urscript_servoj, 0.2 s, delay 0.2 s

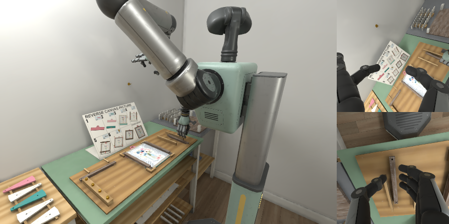R joints 93 45 -119 127 -66 -14 82, 371 -208 81, -1 0 -100, 7 100 0, 27, tips 0 -24 145, 23 22 147, 0 22 147, -23 22 147. L joints 146 33 -99 128 -62 2 -146, 498 12 547, 68 -35 -65, -73 -45 -52, 53, tips 0 36 132, 23 -103 129, 0 -34 134, -23 -102 129. Torso joints 795. Base. Camera -177 715 611, 57 -76 -32, -79 -61 2
servoj([1.6207, 0.7853, -2.0848, 2.2147, -1.1602, -0.2438, 1.4377]) # right
rq_move(199) # right
set_thumb([0.000, -0.024, 0.145]) # right
set_index([0.023, 0.022, 0.147]) # right
set_middle([0.000, 0.022, 0.147]) # right
set_ring([-0.023, 0.022, 0.147]) # right
servoj([2.5496, 0.5836, -1.7298, 2.2357, -1.0776, 0.0405, -2.5450]) # left
rq_move(148) # left
set_thumb([0.000, 0.036, 0.132]) # left
set_index([0.023, -0.103, 0.129]) # left
set_middle([0.000, -0.034, 0.134]) # left
set_ring([-0.023, -0.102, 0.129]) # left
set_torso([0.795])
set_base([0.000, 0.000, 0.0000])

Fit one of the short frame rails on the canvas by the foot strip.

servoj([1.5943, 0.7777, -2.0914, 2.1897, -1.1425, -0.2628, 1.4187]) # right
set_thumb([0.000, -0.023, 0.145]) # right
set_index([0.023, 0.021, 0.147]) # right
set_middle([0.000, 0.021, 0.147]) # right
set_ring([-0.023, 0.021, 0.147]) # right
rq_move(147) # left
set_index([0.023, -0.102, 0.130]) # left
set_middle([0.000, -0.035, 0.134]) # left
set_base([0.000, 0.000, 0.0004])
